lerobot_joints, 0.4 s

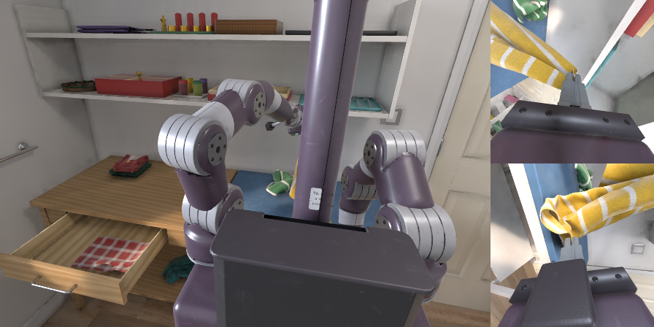R joints -13 49 79 62 2 -83 -90, 478 -102 865, 94 18 -28, 28 5 96, 2. L joints -17 -17 80 52 -20 0 -54, 608 21 1245, 87 -27 -41, 46 14 88, 3. Torso joints 797. Base. Camera -391 26 1537, 89 19 -42, 22 -98 1
{"right_j1.pos": -12.6, "right_j2.pos": 48.7, "right_j3.pos": 78.8, "right_j4.pos": 62.0, "right_j5.pos": 1.8, "right_j6.pos": -83.1, "right_j7.pos": -89.6, "right_grip.pos": 2, "left_j1.pos": -17.2, "left_j2.pos": -17.4, "left_j3.pos": 79.8, "left_j4.pos": 51.5, "left_j5.pos": -20.3, "left_j6.pos": 0.5, "left_j7.pos": -53.9, "left_grip.pos": 3, "t1.pos": 797.3, "forward.pos": 0.0, "left.pos": 0.0, "turn_left.pos": 0.0}

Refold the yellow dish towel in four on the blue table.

{"right_j1.pos": -11.4, "right_j2.pos": 40.7, "right_j3.pos": 80.1, "right_j4.pos": 69.2, "right_j5.pos": 2.9, "right_j6.pos": -80.5, "right_j7.pos": -89.7, "right_grip.pos": 0, "left_j1.pos": -15.6, "left_j2.pos": -19.4, "left_j3.pos": 76.1, "left_j4.pos": 63.9, "left_j5.pos": 3.1, "left_j6.pos": -7.9, "left_j7.pos": -78.8, "left_grip.pos": 5, "t1.pos": 799.6, "forward.pos": 0.0, "left.pos": -0.1, "turn_left.pos": 0.0}
